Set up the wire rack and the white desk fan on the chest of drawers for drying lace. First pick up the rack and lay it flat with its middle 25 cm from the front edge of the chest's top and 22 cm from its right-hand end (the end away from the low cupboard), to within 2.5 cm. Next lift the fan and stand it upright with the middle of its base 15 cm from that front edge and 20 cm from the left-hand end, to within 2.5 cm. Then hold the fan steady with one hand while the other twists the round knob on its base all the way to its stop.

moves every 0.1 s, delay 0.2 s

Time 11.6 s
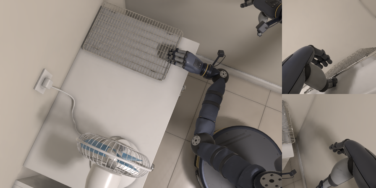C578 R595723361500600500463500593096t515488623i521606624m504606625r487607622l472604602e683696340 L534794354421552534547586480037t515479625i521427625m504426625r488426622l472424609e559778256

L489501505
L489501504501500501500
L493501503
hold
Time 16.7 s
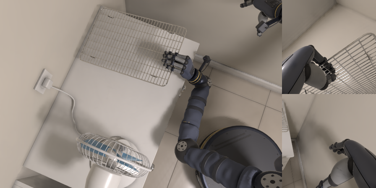C578 R595723361500600500463500593096t515488623i521606624m504606625r487607622l472604602e683696340 L523761338409491540492600504000t516470623i521455624m505454622r487455621l472452609e539769244

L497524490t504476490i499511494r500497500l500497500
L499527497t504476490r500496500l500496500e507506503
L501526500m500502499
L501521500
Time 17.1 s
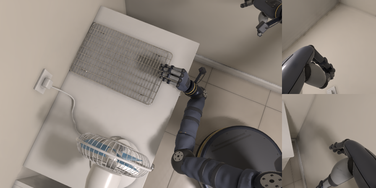C578 R595723361500600500463500593096t515488623i521606624m504606625r487607622l472604602e683696340 L521769331409489540490599504000t515461622i520454624m505455622r488455620l473451608e540771241

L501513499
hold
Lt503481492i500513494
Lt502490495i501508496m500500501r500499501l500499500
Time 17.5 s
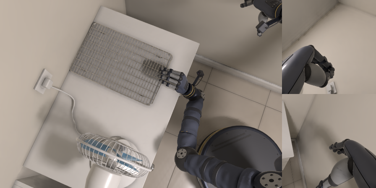C578 R595723361500600500463500593096t515488623i521606624m504606625r487607622l472604602e683696340 L521776331409489540490599505000t515460622i519452625m505455622r488453620l473448608e542773242

L500500500499500499500t501496498i501505498m500499501r500498501
L503502497498500495500t500502499i501497500m499493502r499492502l499494501
L506503494496500491500t499513502i501481503m499483503r499483502l498487502
L508504492495501488500t499520503i501476502m500479503r500479501l499479501
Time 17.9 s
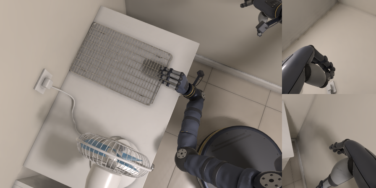C578 R595723361500600500463500593096t515488623i521606624m504606625r487607622l472604602e683696340 L521777331409493540493600503000t515461622i522452625m504453623r488450621l473446609e542773241

L509506491494501486500t500517502i499482501m500480501r500485500
L509507491493501485500i499489499r500491499l501490499
L509506491493501485500r500495500l501496499
L509506491493500485500t500501500
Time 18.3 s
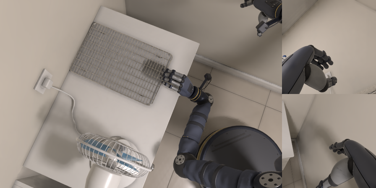C578 R595723361500600500463500593096t515488623i521606624m504606625r487607622l472604602e683696340 L525780327410515541514599494036t515480624i521429626m504429626r487430622l472426610e541774235

L509508491493500485500r500498500
L508511491494501486500t500499501
L506513493495501487500i500501500
L502517496497500492500e501501497
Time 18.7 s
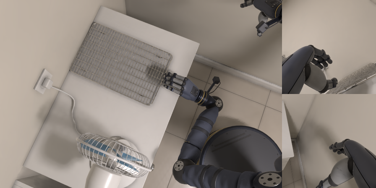C578 R595723361500600500463500593096t515488623i521606624m504606625r487607622l472604602e683696340 L529784323416538539535592484039t515481624i521426626m504427626r487426622l473424609e540775230

L499519499
L499513500
hold
hold
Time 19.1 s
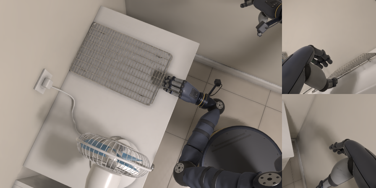C578 R595723361500600500463500593096t515488623i521606624m504606625r487607622l472604602e683696340 L529792322419545538541589481038t515480625i521427626m504427626r487426622l473424609e541775229

hold
L494501503498500496500
L487503506497500494500
L485504507498500495500
L486505506
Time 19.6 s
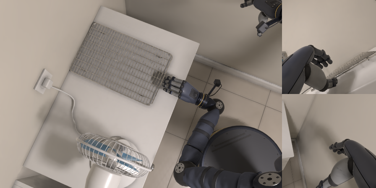C578 R595723361500600500463500593096t515488623i521606624m504606625r487607622l472604602e683696340 L528792323421549537544587480038t515480625i521427626m504427626r487426622l473424609e540775229

L487503506
L489501505
L490501505500500501500
L489501504t500501500
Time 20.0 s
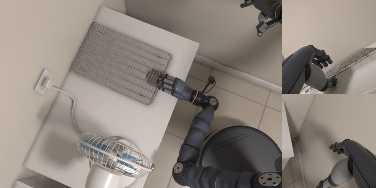C578 R595723361500600500463500593096t515488623i521606624m504606625r487607622l472604602e683696340 L522794325422552536547586479037t515479625i521427626m504427626r487426622l473424609e539774230

L489501505
L490501504501500501500t500502500
L494501503
hold
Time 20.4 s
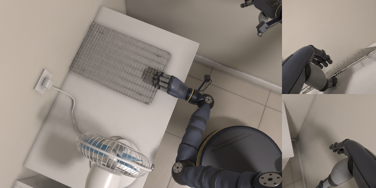C578 R595723361500600500463500593096t515488623i521606624m504606625r487607622l472604602e683696340 L517794327422551536546586479036t515478624i521427626m504427626r487426622l473424609e539773231

Lt500503500
Lt500503500
L499499501500500501500t500502500i500506499m500505499r500504500l500504500
L495495504501500504500t500501500m500506499r500505500l500505500
L490490507503500507500i500506500r500505500l500505500
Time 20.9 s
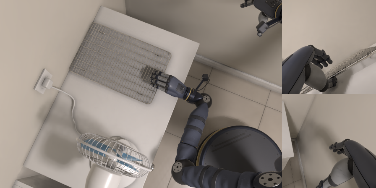C578 R595723361500600500463500593096t515488623i521606624m504606625r487607622l472604602e683696340 L516794328421550537545587479036t515479624i521428626m504428626r487427622l473425609e539773231

L488486509504499509500t500500501i500504500m500504500r500505500l500505500
L488485508504499510500t500500501i500504500m500504500r500505500l500505500
L489485507505500510500t500499500i500505500m500504500r500505500l500505500e497494509
L490485506505500509500i500504500m500504500r500505500l500505500e496494508
